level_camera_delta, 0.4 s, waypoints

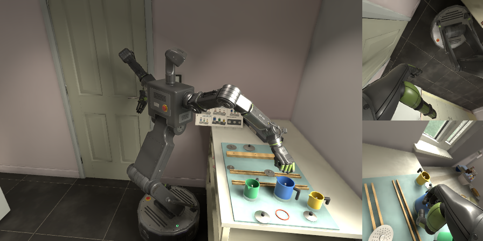R 520 670 855, 0 100 2, 53 1 -85, 5, tips 17 33 106, 18 61 108, 6 43 74, -10 40 66, -22 40 59. L -322 623 1586, -38 30 -88, 2 -94 -33, 96, tips 15 12 123, 21 -106 124, 4 -106 125, -13 -107 122, -28 -104 102. Base. Camera 785, 1 42 91, 100 -2 0

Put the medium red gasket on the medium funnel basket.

R466500388499550501499t500501500i500500500m500500500r500500500l500500500 L500500500500500500500 B500500500
